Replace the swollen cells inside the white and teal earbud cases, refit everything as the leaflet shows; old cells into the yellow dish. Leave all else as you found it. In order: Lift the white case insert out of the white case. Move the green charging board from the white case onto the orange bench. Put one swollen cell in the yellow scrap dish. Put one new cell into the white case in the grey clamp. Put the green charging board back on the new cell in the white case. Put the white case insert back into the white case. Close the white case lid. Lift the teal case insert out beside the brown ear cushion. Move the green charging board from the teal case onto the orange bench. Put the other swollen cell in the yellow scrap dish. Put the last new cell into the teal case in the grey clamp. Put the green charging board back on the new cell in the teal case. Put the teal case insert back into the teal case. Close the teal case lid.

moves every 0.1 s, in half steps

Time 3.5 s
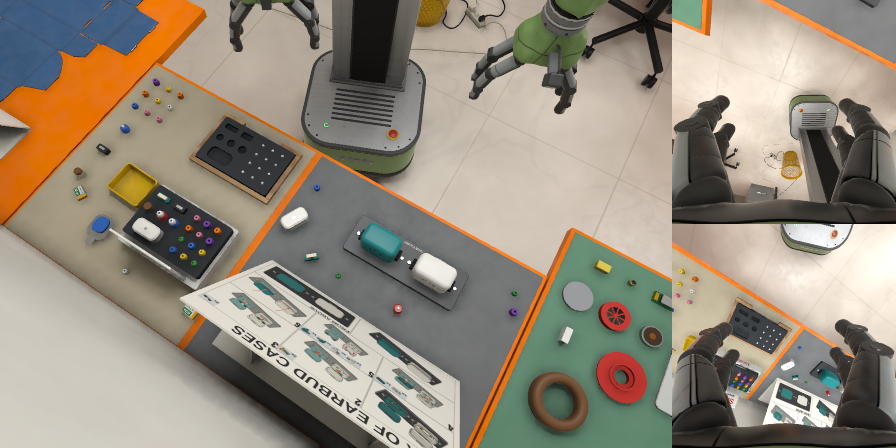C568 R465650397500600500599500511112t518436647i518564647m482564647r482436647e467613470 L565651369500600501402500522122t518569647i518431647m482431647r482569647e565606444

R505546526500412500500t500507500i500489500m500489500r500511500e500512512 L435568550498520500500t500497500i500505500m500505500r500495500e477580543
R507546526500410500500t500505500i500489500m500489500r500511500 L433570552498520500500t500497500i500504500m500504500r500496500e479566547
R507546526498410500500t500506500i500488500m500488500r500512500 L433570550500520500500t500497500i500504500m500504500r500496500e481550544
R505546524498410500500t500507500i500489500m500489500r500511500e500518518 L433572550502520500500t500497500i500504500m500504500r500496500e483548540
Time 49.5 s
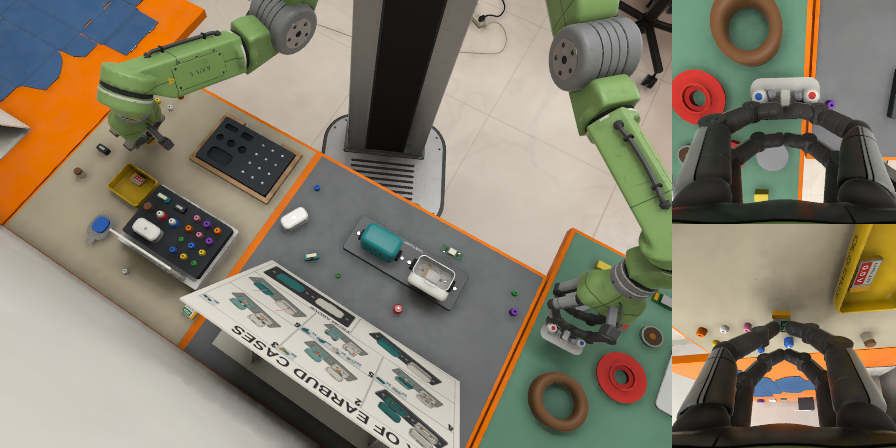C568 R387701382466590526439500421005t518489646i518509646m482505646r482495646e467656414 L594696280483595474415500553004t519511631i518491631m482494630r482506630e589633372

R500530504t500505498i500492497m500491496r500509496 Li503507496
R500522502m500491496r500509496 Li503507496
R500508502500500502500t500503499i500496498m500496498r500505498 Li503507496
Rt500499500i500501500m500504500r500497500 Li503507496
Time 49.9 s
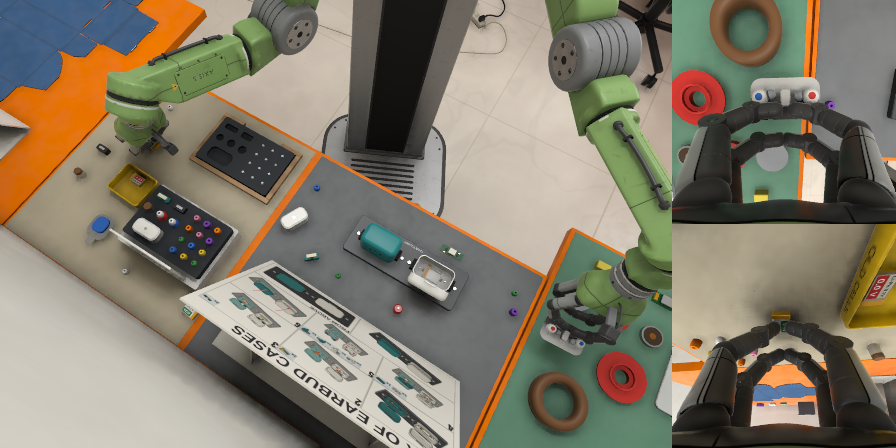C568 R387705382466590527439500421005t518489646i518509646m482506646r482494646e468657414 L594696280484595474415500553004t519511631i518491631m482494630r482506630e589633372

R502500502500500500500t500496501i500506501m500509501r500491501 Li503507496
Rt500495501i500506501 Li503507496
Rt500495501 Li503507496
Rt500496500m500503500r500497500 Li503507496
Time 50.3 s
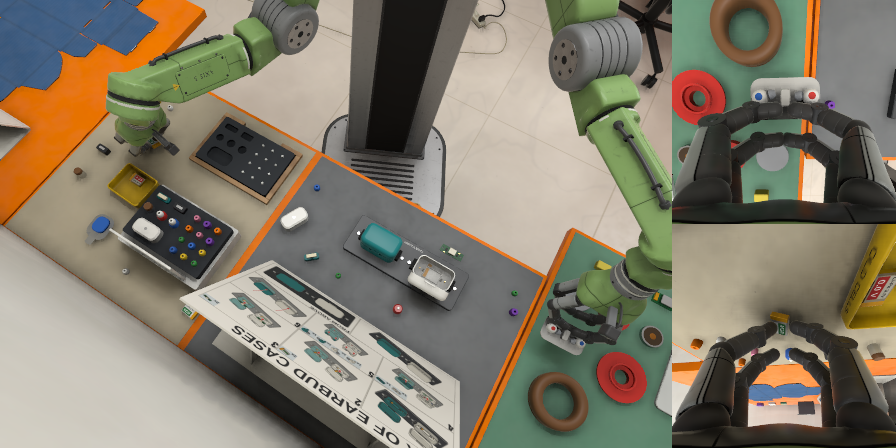C568 R387705382466590527439500421014t518485647i518515647m482514647r482486647e468657414 L594696280483595474415500553004t519511631i518491631m482494630r482506630e589633372

R500498502 Li503507496
Li503507496
Li503507496
Rt500501500 Li503507496
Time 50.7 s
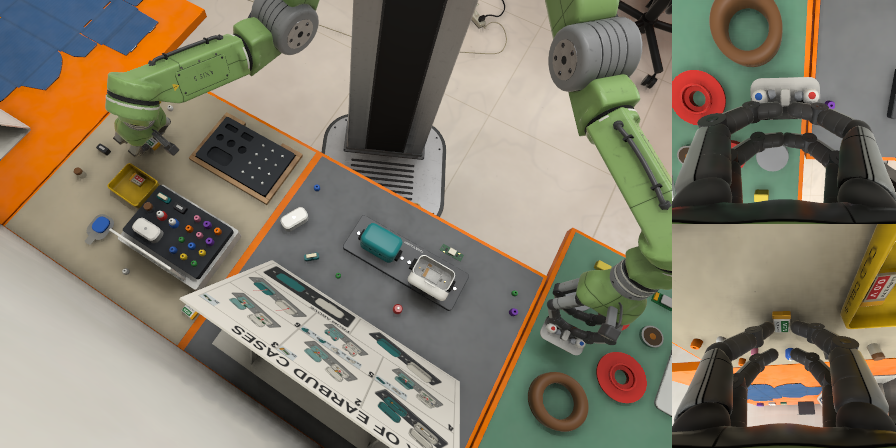C568 R387705382466590527439500421017t518483646i518516647m482515647r482485647e468657414 L594696280484595474415500553004t519511631i518491631m482494630r482506630e589633372

R500490502500498500500t500502500 Li503507496
R500476502500496498500 Li503507496
R500464502500488496500t500498500i500503500m500504500r500496500 Li503507496
R500458502502476492500t500497500 Li503507496
